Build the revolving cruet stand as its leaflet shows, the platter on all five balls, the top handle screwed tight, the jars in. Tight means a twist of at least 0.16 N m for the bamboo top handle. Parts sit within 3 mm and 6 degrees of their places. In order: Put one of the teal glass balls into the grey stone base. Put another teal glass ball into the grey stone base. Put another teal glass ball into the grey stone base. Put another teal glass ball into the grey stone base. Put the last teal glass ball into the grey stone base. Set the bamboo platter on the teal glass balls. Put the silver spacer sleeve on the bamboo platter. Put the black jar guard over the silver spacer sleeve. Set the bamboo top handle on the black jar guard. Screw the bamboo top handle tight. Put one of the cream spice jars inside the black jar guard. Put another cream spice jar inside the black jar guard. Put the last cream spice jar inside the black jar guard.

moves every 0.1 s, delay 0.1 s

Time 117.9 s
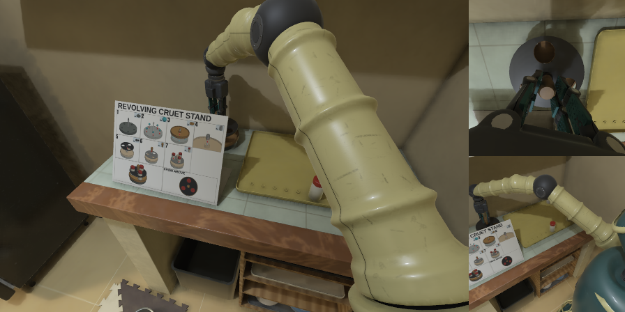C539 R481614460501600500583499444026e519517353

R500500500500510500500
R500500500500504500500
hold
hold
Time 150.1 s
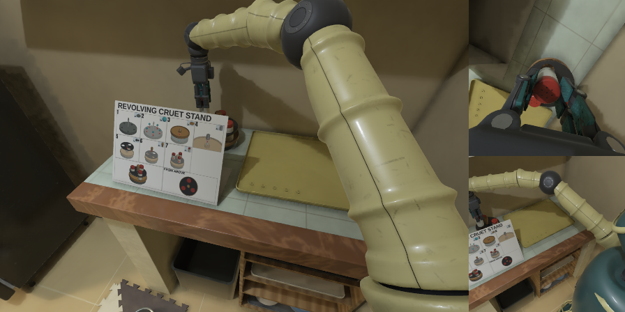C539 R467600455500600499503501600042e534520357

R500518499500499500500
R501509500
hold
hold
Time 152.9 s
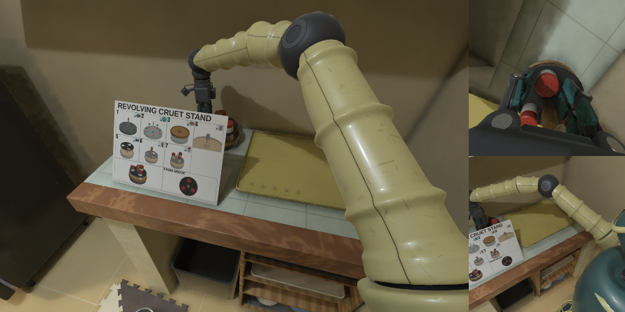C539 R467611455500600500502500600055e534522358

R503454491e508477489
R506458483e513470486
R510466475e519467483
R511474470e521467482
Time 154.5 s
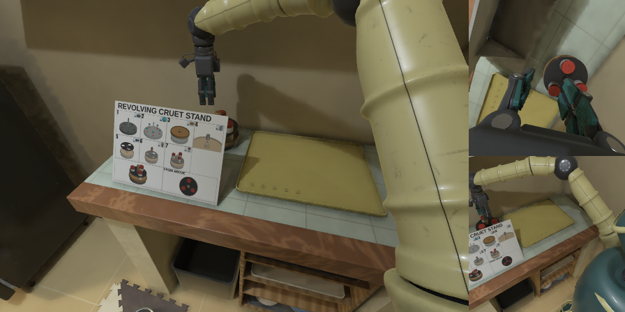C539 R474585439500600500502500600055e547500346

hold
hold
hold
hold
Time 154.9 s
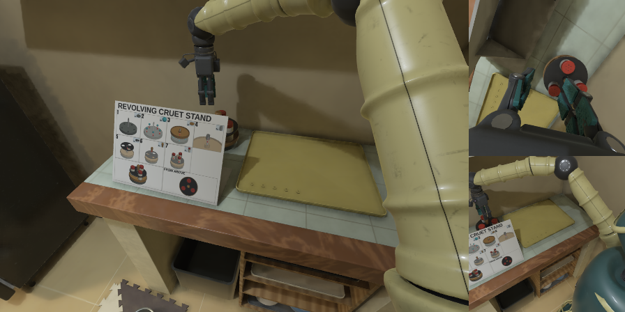C539 R474585439500600500502500600055e547500346

done
